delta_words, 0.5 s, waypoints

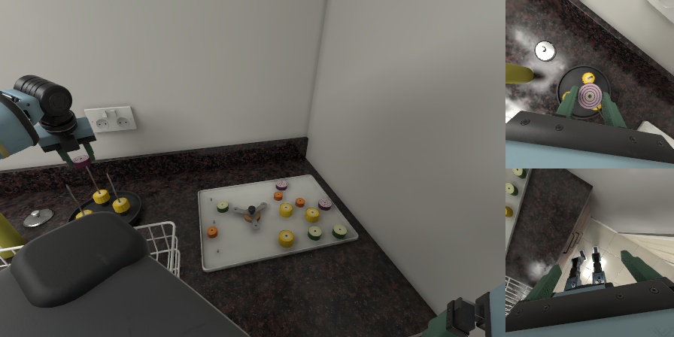R 241 289 62, 9 99 12, 82 0 -57, 110. L -490 337 547, -21 93 29, 81 0 59, 42. Base. Head 35 34. Camera 554, 0 56 83, 100 0 0

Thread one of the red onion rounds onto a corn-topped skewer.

R right 0 L left 2 down 13 tipaway 0 close 10 B500500500 E500500
